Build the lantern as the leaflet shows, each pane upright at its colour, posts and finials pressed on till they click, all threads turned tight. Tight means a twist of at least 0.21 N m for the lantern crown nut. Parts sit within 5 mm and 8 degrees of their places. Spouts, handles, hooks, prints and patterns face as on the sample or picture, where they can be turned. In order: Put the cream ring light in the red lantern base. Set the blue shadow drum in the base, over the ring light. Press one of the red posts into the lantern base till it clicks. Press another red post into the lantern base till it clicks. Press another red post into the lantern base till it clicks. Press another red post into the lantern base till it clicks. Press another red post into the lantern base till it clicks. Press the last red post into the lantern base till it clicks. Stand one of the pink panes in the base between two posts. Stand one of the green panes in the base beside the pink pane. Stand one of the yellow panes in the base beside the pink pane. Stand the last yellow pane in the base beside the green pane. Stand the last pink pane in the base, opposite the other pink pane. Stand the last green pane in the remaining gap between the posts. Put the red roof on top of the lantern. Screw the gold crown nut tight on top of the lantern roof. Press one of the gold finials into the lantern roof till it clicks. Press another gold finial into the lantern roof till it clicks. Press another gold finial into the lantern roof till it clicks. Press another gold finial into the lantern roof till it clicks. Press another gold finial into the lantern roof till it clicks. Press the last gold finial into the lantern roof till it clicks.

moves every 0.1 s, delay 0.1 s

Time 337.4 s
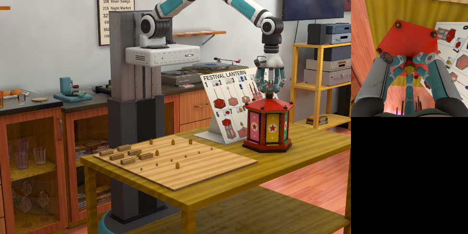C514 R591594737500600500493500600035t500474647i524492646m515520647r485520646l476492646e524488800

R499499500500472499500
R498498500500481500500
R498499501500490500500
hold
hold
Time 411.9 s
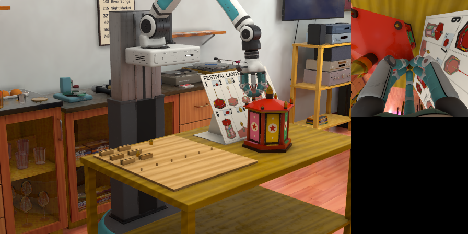C514 R578599755507599491512508599025t500480645i518493645m512517645r488516645l482494645e514470812

R475474486501507500500i508498501m504505501r496505501
R462482479502511500500
R453491478503513500500
R449497480503514500500
R448503484502513501500
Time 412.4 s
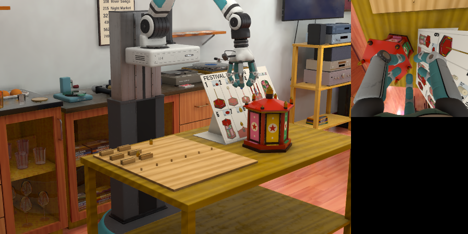C514 R560590746506600493530504595043t500470646i528491647m517524646r483523646l473491646e502464811

R447507487502513501500
R447510490502513501500
R446512492501512501500
R447514495501512501500
R447516497502512501500
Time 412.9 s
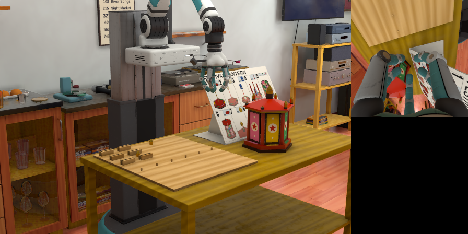C514 R531595740504600496552502586043t500470646i528491647m517524647r483523646l472491646e492462807

R448518499502511501500
R449519499501511501500
R450521499501511501500
R450523500501510502500
R451525500501510502500
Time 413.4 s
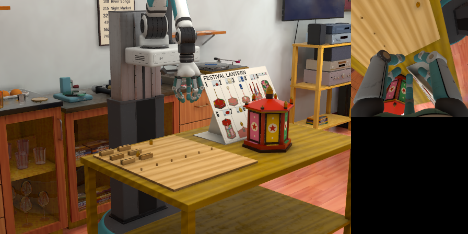C514 R503606739502600498569500572043t500470646i528491647m517524647r483523646l472491646e483464800

R453528499501510501500
R456531498501509501500
R458533498500508501500
R464534498500506501500
R471534498500504501500
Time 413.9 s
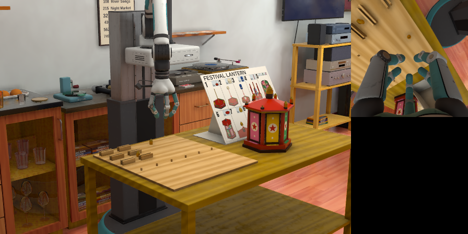C514 R479623738501600500580499560043t500470646i528491647m517524647r483523646l472491646e473474788

R480531498
R487526499
R493519501
R497513501
R499508501
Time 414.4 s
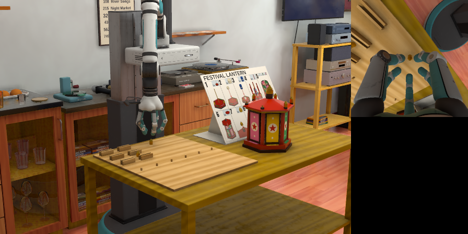C514 R470638737500600500582500558043t500470646i528491647m517524647r483523646l472491646e470483779

R499505501
hold
hold
hold
hold
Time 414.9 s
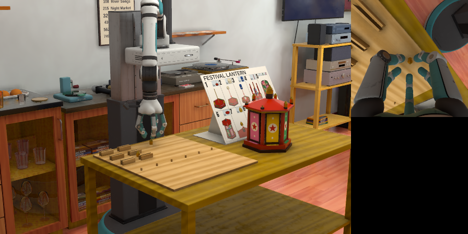C514 R470640737500600500582500558043t500470646i528491647m517524647r483523646l472491646e470484779

hold
hold
R501499502
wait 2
R500499501
hold
R500500501t500501500i498501500m499499500r501499500l501500500
R500505501t500504500i495502500m497496500r503497500l504501500
R499510501
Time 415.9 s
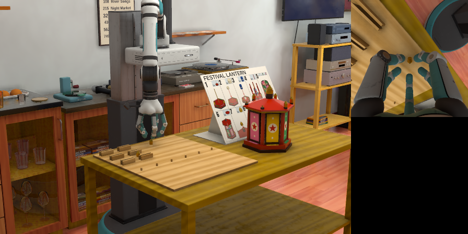C514 R471641737500600500582500558042t500471646i527491647m517524647r483523646l473491646e470485778

R499513501t500504500i495501500m497496500r503497500l504501500
R499513501t500504500i495501500m497496500r502496500l504502500
R500510501t500504500i495501500m497496500r502496500l504502500
R500506502t500504500i495502500m497496500r503496500l504502500
R500502501t500504501i495502500m497496500r503496500l504501500
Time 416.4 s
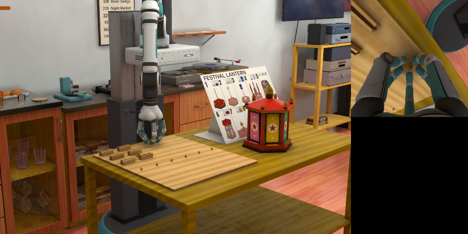C514 R470647737500600500582500558028t500478646i520493647m513518647r487518646l479493646e470490775

Rt500504501i495502500m497496500r503496500l504501500
Rt500504500i494502500m497495500r503496500l505501500
Rt500506500i494502500m497495500r503496500l505501500
Rt500506500i494502500m497495500r503496500l505502500
Rt500505500i494502500m496495500r503496500l505502500
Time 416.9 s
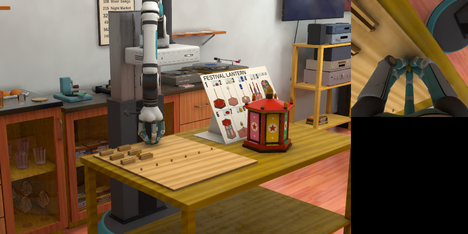C514 R470648737500600500582500558014t500485647i513496647m509511647r491513647l485495647e470490775

Rt500506500i498501499m499498499r501499500l501500500
Rt500505497i491503495m495493495r505494496l507502496
Rt500513492i480506486m488484487r512484488l518506488
Rt500519486i471509478m483476478r517476479l527509480
Rt500520485i471510476m482475477r518475477l528509478
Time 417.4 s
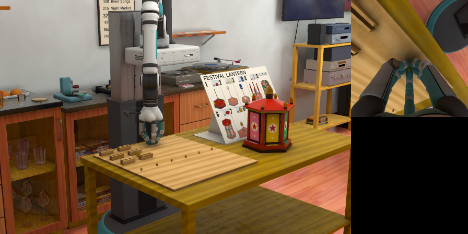C514 R471648737500600500582500558009t500488647i510497647m507510647r492511647l487496646e470490775

R500497501t500519486r518476478
R500493501t500519487i472509477m483477478l527509479
R500489501
R502482501i472509478
R507475500500501500500
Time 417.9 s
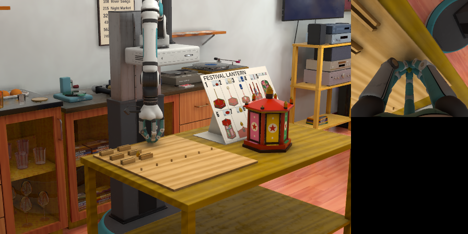C514 R471644737500600500582500558008t500489646i509497647m507509646r492511646l487496646e470486777

R518468497500504500500
R529465495500507500500
R537466494500509500500
R541469493500509500500
R543472493500509500500
